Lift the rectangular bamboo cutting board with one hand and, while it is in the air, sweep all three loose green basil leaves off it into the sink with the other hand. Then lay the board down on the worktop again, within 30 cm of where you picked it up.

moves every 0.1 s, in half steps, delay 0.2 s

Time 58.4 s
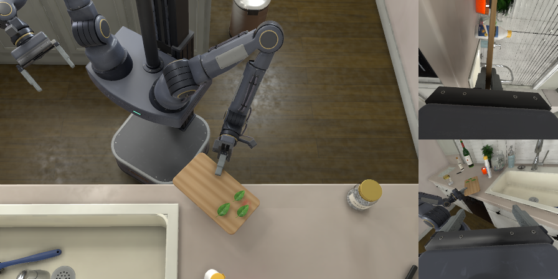C565 R392745414562543435423517438110e375709527 L511802358466499406499400501010e557743456

L426490493498522500500
L424490493498522502500
L426490491500522502500
L424490491500522500500e506508448
L426490491498520500500e505508444
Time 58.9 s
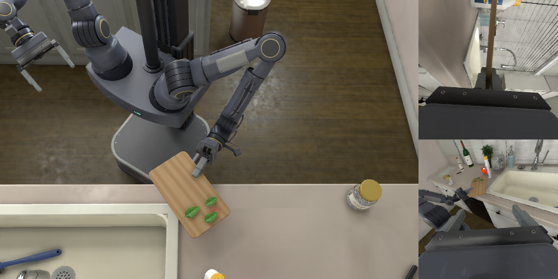C565 R392745414562543435423517438110e375709527 L493801355449499414499400501010e559746446

R499502496 L428490492498518500500e506516448
R500504490500502500497 L430490492500518502500e504518448
R502508482502502502500 L430490492500518502500
R503510476502504502492 L432490491500516502500
R505512468502504502500 L434490491500514500500
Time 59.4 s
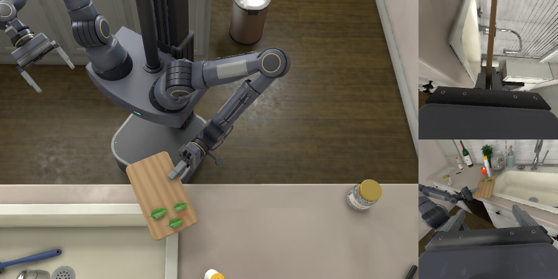C565 R392746412562543434423517439110e375708525 L473798353434500424500400501010e560749431

R507516463503504505493 L438490494498514500500
R506520454503506505500 L440492494498512500500
R505522450503508505492 L442494493500512502500e483512439
R507524444503508505500 L444494495500512502500
R508526438503510507491 L446492496500510502500
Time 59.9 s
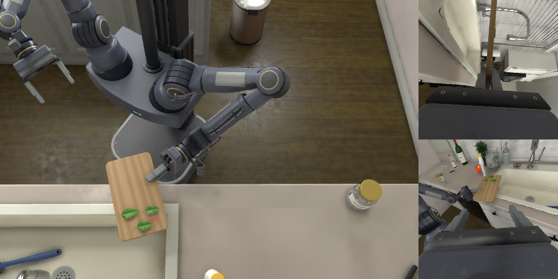C565 R393751401557547433419516443088e373705515 L456797350425500434499400500010e557752415

R509528436503510507500 L448492494500510500500
R509528436503510507491 L450494495498510500500
R509526436505510507500 L451494497498508502500
R509528436505510507491 L453494497498508502500
R509526436503510507500 L458494496500508502500e478506462
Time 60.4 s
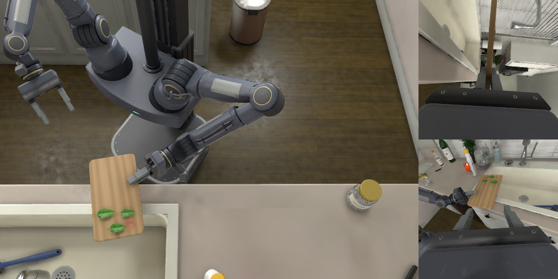C565 R396759382547554430413512451069e372703497 L440796348419500442500400500010e552755401

R508526438503508507491 L460494497500508502500e476504464
R508526438503510507500 L462494497498506500500
R506526438503510507491 L466496498498506500500
R508526438503510507500 L467496499500506502500
R508526436505510507492 L469496499500504502500
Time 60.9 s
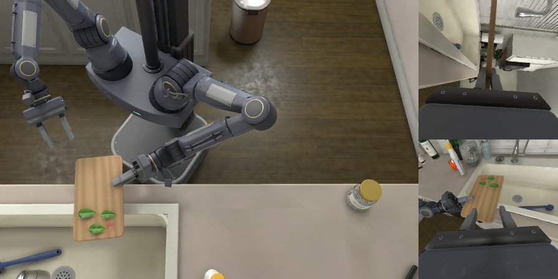C565 R398767363537559428409508460042e375704479 L429795346415500447500400500010e545756392

R509526436505510507500 L471496500498504502500
R508526440503510507493 L473496500498504502500
R507524444503508505500 L475496500498504502500
R506522448503508505495 L477496501498504502500
R504518456503508507500 L482498500500504502500
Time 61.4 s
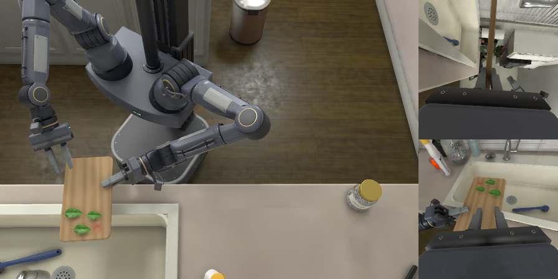C565 R401774347528564428406504467027e385707460 L422795345413500451500400500010e540758385

R505514462501506504497 L484498500
R503512470502506502500 L485496501498502502500
R501510476502506502500 L487496501
R502506484 L491498502
R502504490500502502500 L495498503
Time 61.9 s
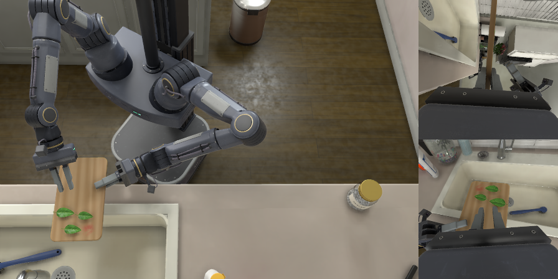C565 R402779335521567428404501473019e393712450 L417795344412499453501400501010e538760382

hold
L497496503
Le498496498
hold
hold
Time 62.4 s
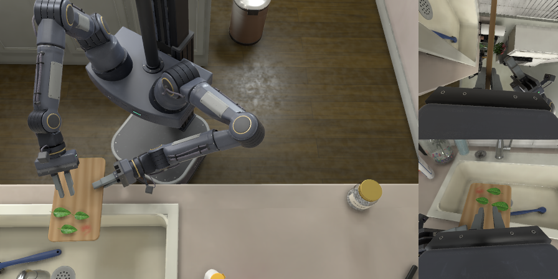C565 R402780333519567428403500475019e394713449 L416795344412499453501400501010e537760382

hold
hold
L499496504
R499496506 L501496506
hold
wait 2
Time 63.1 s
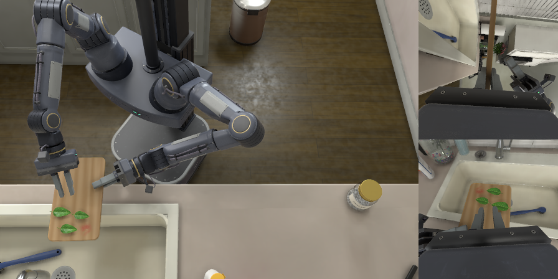C565 R402780333519567428403500475019e394712449 L417795345412499453501400501010e537759382

R499508467500506500500
R499520432500514500500
R501538416500516500500
R499544424500516500500
R497540458
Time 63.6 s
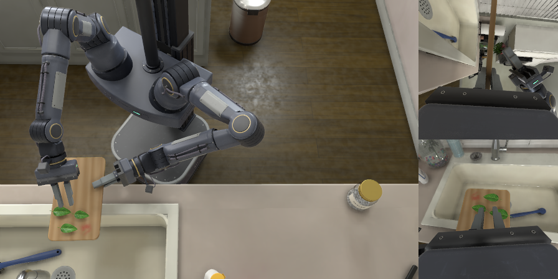C565 R402784321513567427402500482019e400721438 L417795344412499453501400501010e537759382

R498528489498504500500
R498514491
R502504474
R503498460
R504498456
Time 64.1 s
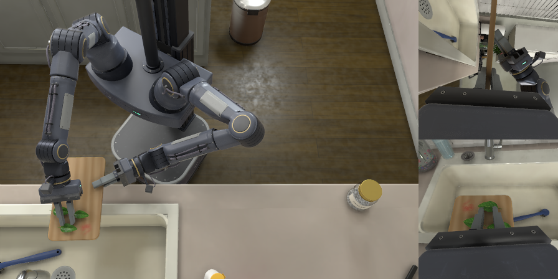C565 R402791312510567427401500487019e403729430 L417795345412499453501400501010e537759382

R502498455
R502494457
R503484468
R498474489
R489472528
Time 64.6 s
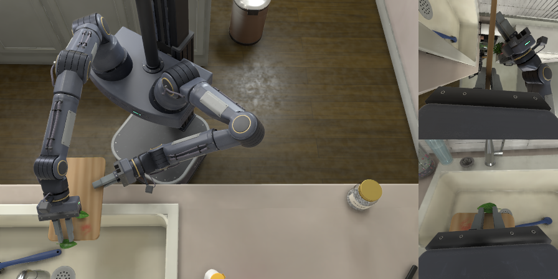C565 R403790300510567427401500487019e404742421 L417795344412499453501400501010e537759382

R478476567
R475486589
R475498593
R475508593
R475514589
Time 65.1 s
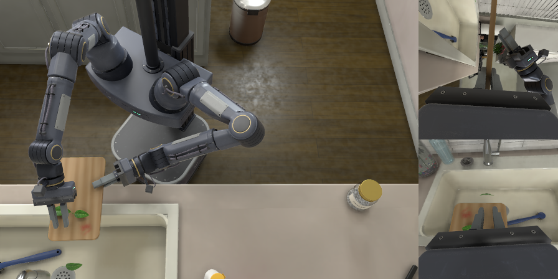C565 R398786318510567426401500487019e401725434 L417795345412499453501400501010e537759382

R482522561
R492526527
R499520494
R502506472
R503498460
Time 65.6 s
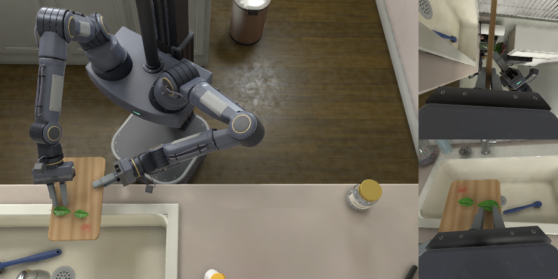C565 R395791326510567426401500487019e395718441 L417795344412499453501400501010e537759382

R503496453
R503496449
R502498447
R504498448
R503498449
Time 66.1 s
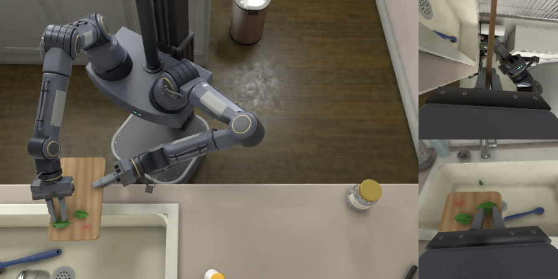C565 R396791313510567427401500487019e399728431 L417795345412499453501400501010e537759382

R503496449
R503496451
R502486466
R504474484
R515470524
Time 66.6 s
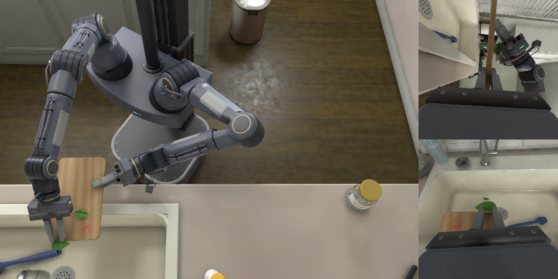C565 R397790300510567427401500487019e400742421 L417795344412499453501400501010e537759382

R531478562
R540486583
R539496587
R538508583
R537516578
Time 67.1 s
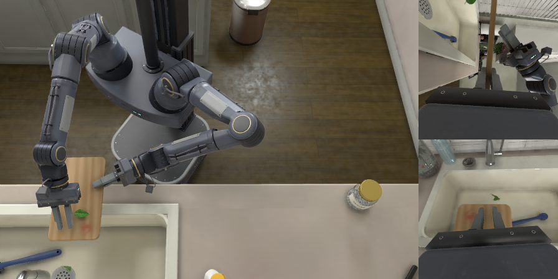C565 R405786315510567426401500487019e406726433 L417795345412499453501400501010e537759382

R522522554
R509524525
R500516492
R500506471
R504500456
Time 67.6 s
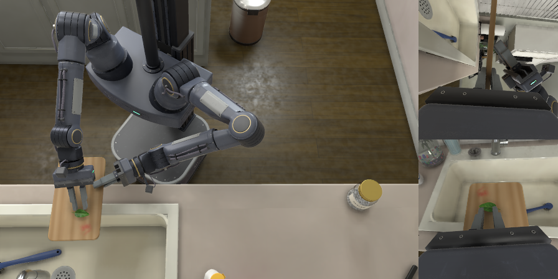C565 R410791324510567426401500487019e408720440 L417795345412499453501400501010e537759382

R504498448
R503496441
R504496439
R504498439
R503496441
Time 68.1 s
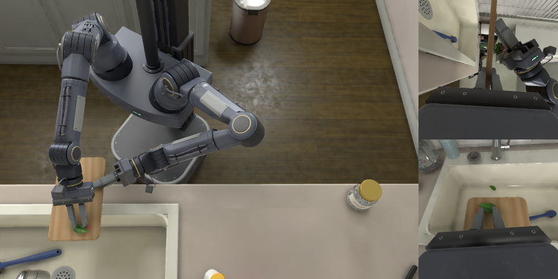C565 R411791309510567427401500487019e410733428 L417795344412499453501400501010e537759382

R503484460
R503472480
R501476494 L499496504
hold
hold
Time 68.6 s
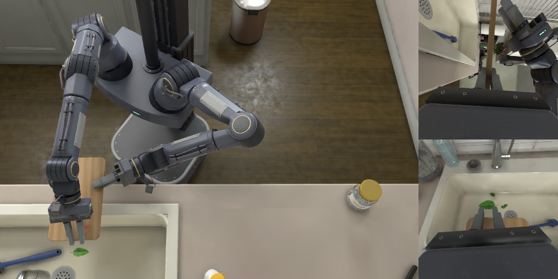C565 R412788299510567427401500487019e409744421 L417795345412499453501400501010e537759382

hold
hold
hold
hold
hold
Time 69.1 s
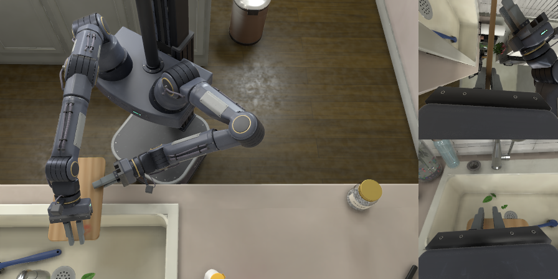C565 R412788299510567426401500487019e409744421 L417795344412499453501400501010e537759382

hold
hold
hold
hold
hold
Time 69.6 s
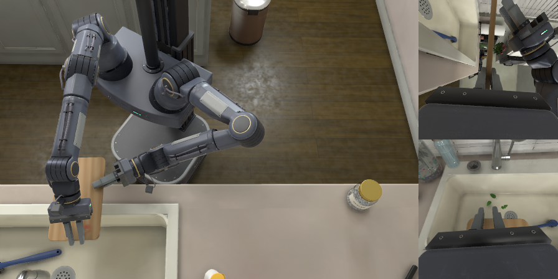C565 R412788299510567426401500487019e409744421 L417795344412499453501400501010e537759382

hold
hold
hold
hold
R493492511500500500503 L513496505
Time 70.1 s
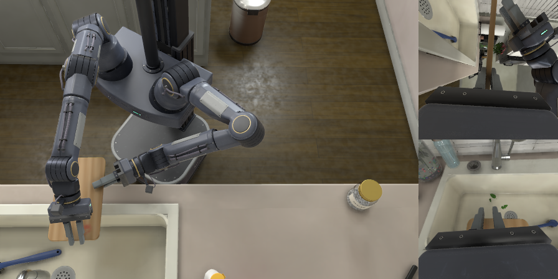C565 R412788299510567426401500487019e409744421 L417795344412499453501400501010e537759382

R487488520500500500512 L534498506498496502500
R483482531 L557498509500488502500
R476478542500500500525 L579498512500484500500e544478559
R467470556 L597500514498482500500e550474575
R460468565500500500514 L606502514498480502500
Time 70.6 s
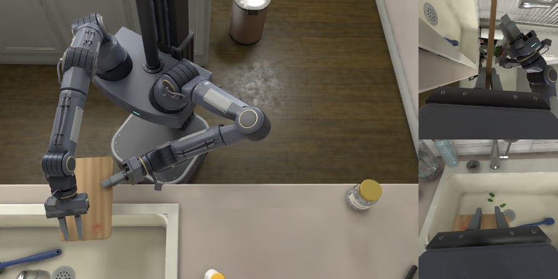C565 R409785305510567426401500487043e408736426 L429795346415499447500400501010e545757391

R462466569 L608502513500478502500
R460468567500500500509 L610506511500478502500
R464470557 L610506513500476500500e534480602
R471478547500500500503 L610508513500476500500e522474600
R477482536 L614508514498474502500e517478596
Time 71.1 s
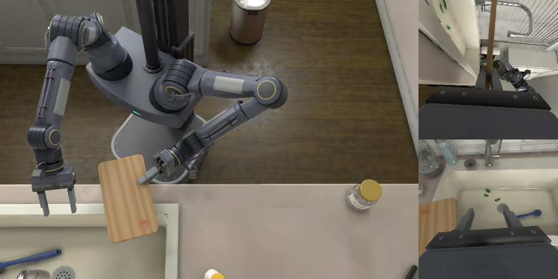C565 R398776322510567426401500487069e402719440 L461797349429500429500400501010e558752417

R486486524 L616510514498472502500e510482591
R495494513 L612510513500472500500e503484587
L612510513500470500500e498486580
L616512514498468502500e498488571
L616512514498468502500e494492562
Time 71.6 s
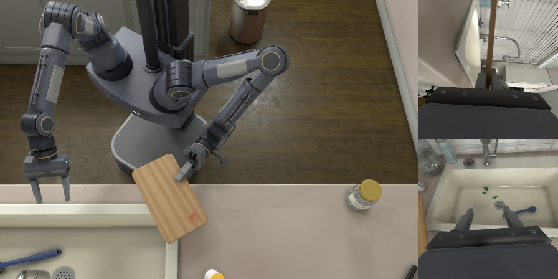C565 R395774327510567426401500487069e400715445 L492801353451500413500400501010e559745442

L616512514500466500500
L613512516498464500500
L613512516498464500500
L617512517498462502500e497504538
L615512516500462502500
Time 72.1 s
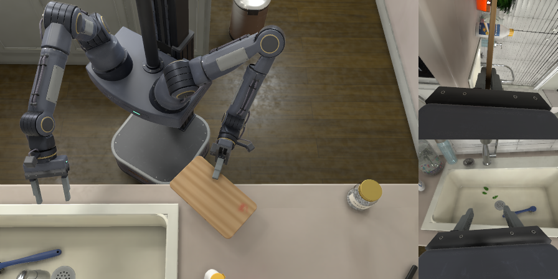C565 R395774327510567426401500487069e400715445 L524805356482500402499400500010e557744457

L609512517500464500500
L607512516498462500500
L607512516498462500500e505516513
L603512517498462500500e506514508
L595512516498464498500e509518506
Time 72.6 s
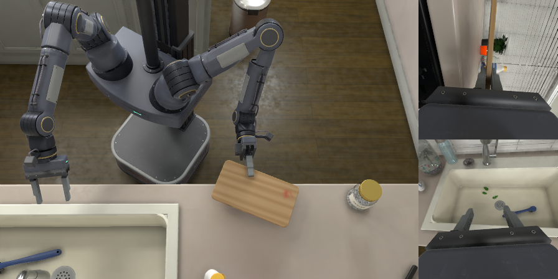C565 R395774327510567426401500487069e400715445 L555809361517500402499400500010e557746464

L587518514500466500500e512526501
L575526513500470500500e515534495
L545536510498482500500
L516542504498492500500
L500532502500498502500
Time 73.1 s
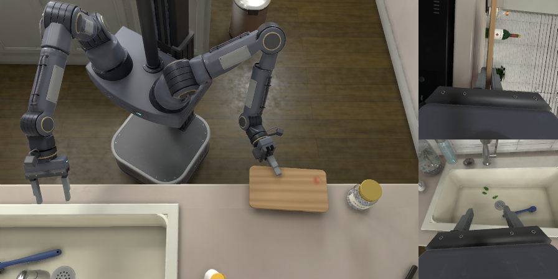C565 R395774327510567426401500487069e400715445 L574817364542500409499400499010e560754465

L498520502
L498508502
hold
hold
hold
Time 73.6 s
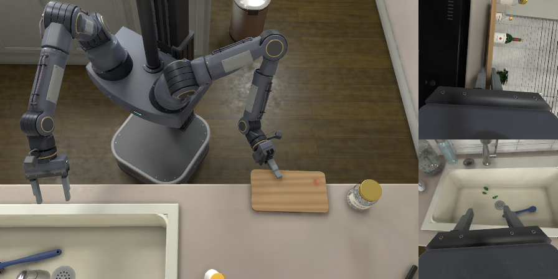C565 R395774327510567426401500487069e400715445 L574822364542501409500400499010e562760465

L500498502500500500515
L500496502
hold
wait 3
L497498512
L493498529
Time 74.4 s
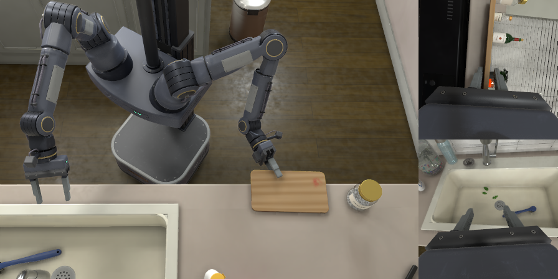C565 R395774327510567426401500487069e400715445 L574821364542501409500400499025e562760465

L492498552500502500500e485480531
L494496569504506501500e472462541
L509488560510512502500e464440531
L532482530515520506500e465422502
L549482503519524506500e471422475
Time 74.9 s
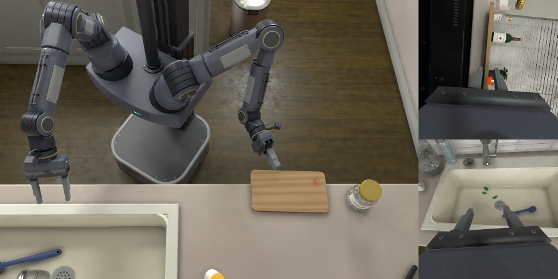C565 R395774327510567426401500487069e400715445 L574820377536506407502400494025e556752472

L550482495521524507500
L537484490517518506500
L519490478509510504500
L505496468
L498496465
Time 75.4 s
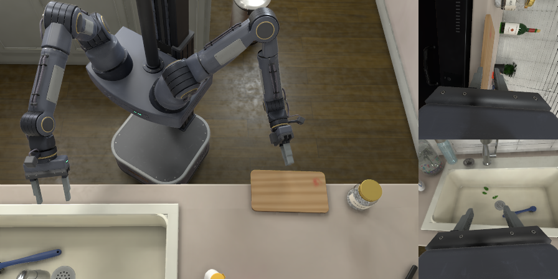C565 R395774327510567426401500487069e400715445 L584817374520521404504402480025e551738465

L497496458
L498498448
L497500442
L495498439e516514465
L496496454
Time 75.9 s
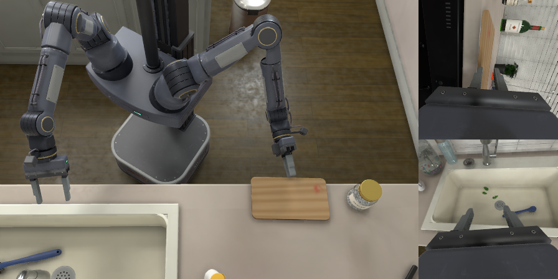C565 R395774327510567426401500487069e400715445 L584817359520521404504402480025e555741460

L498494481
L499482512504500501507
L501464541508500502500
L499448557518502502523
L501440560526502504500e411390475
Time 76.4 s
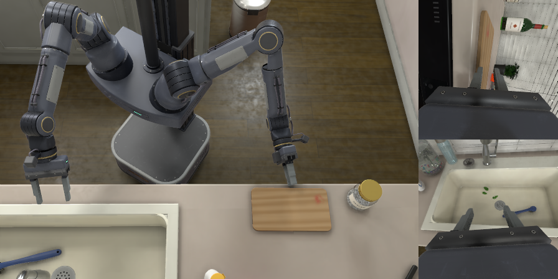C565 R395774327510567426401500487069e400715445 L584811360520525405505403475025e552736457

L499446551527500506530
L499460539521498505500
L501478523514500503500
L500488510
L499496504
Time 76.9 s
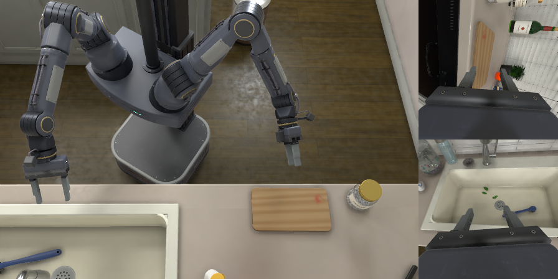C565 R395774327510567426401500487069e400715445 L584801370518544412509410457055e532714449

hold
hold
hold
hold
hold
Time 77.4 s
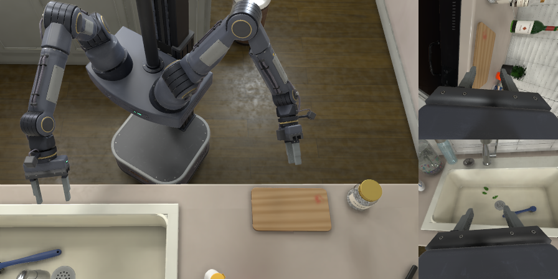C565 R395774327510567426401500487069e400715445 L584801370518544412509410457055e532714449

hold
hold
hold
hold
hold
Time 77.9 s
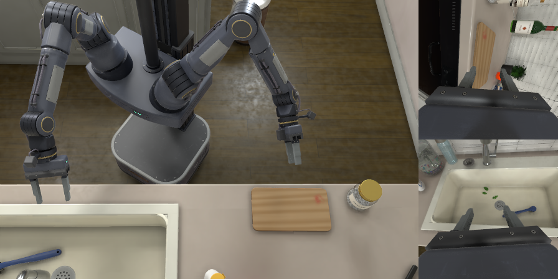C565 R395774327510567426401500487069e400715445 L584801370518544412509410457055e532714449

done
